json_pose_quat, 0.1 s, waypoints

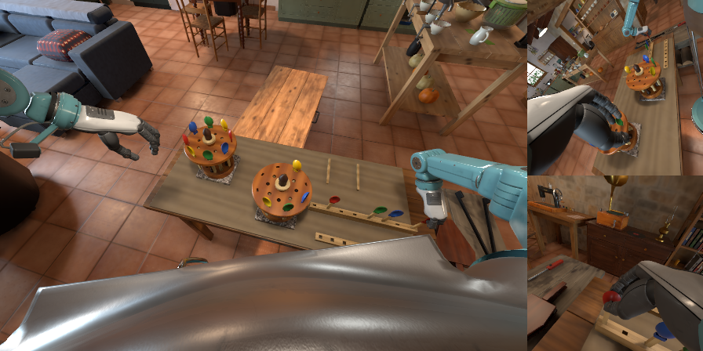R 220 -617 158, -17 -45 -88, -93 36 0, 6, tips 15 37 124, 21 57 126, 5 59 125. L 408 249 425, 0 0 -100, -39 92 0, 28, tips 15 -25 125, 22 -68 126, 4 -68 125. Base. Camera 87 -9 782, 52 -7 -85, -13 -99 0
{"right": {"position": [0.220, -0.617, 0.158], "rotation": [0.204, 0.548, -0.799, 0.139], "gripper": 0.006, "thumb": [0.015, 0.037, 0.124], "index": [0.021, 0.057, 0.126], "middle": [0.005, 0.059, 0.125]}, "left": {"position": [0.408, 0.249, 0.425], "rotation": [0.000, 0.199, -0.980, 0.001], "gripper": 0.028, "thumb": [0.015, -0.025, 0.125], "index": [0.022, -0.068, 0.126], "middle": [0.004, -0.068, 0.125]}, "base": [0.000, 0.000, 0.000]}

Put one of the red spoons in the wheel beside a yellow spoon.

{"right": {"position": [0.220, -0.617, 0.188], "gripper": 0.000, "thumb": [0.016, 0.050, 0.120], "index": [0.020, 0.048, 0.123], "middle": [0.005, 0.055, 0.124]}, "left": {"position": [0.407, 0.249, 0.424], "rotation": [0.002, 0.197, -0.980, 0.000], "gripper": 0.029, "thumb": [0.015, -0.024, 0.125], "index": [0.021, -0.068, 0.126]}, "base": [0.000, -0.001, 0.000]}
